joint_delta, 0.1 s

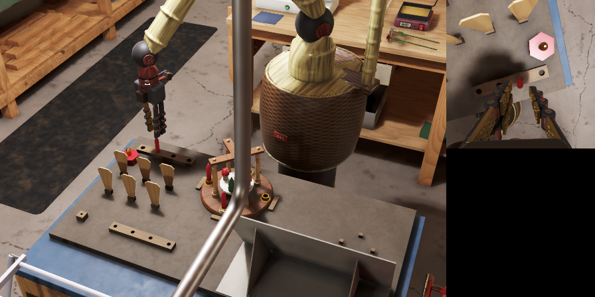R joints 28 19 37 84 0 40 -30, 544 -275 137, 0 0 -100, 2 -100 0, 31. Torso joints 290. Base. Camera 1538 907 1245, -59 -52 -62, -65 76 -3

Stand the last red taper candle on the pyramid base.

R500508504497500491500500 B500500500
